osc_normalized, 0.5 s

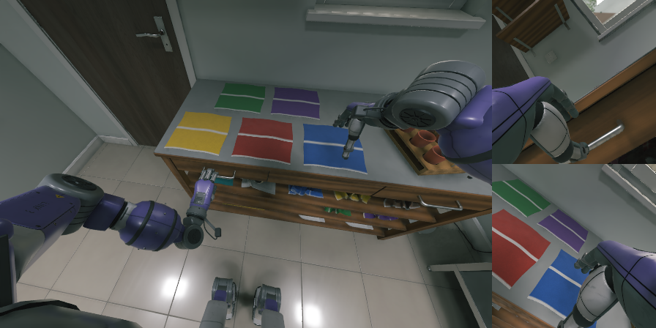R 489 -209 1003, 0 0 -100, 100 -1 0, 96, tips 15 -12 123, 21 105 124, 4 106 125, -12 107 121. L 427 174 762, 77 -2 -64, -64 1 -77, 43, tips 15 -19 124, 21 -76 125, 4 -79 125, -12 -77 122. Base. Head 8 56. Camera 142 10 1338, 55 8 -83, 14 -99 0

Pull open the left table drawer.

[0.000, 0.000, 0.000, 0.000, 0.000, 0.000, -1.00, 0.000, 0.000, 0.000, 0.000, 0.000, 0.000, 0.000, 0.000, 0.000, 0.000, 0.000, 0.000, 0.124, -0.010, -0.197, -0.002, -0.112, 0.004, 0.13, -0.009, 0.057, 0.014, 0.000, -0.028, 0.010, 0.000, 0.017, 0.005, 0.000, 0.000, 0.000, 0.000, 0.000, 0.000, 0.000, 0.000]
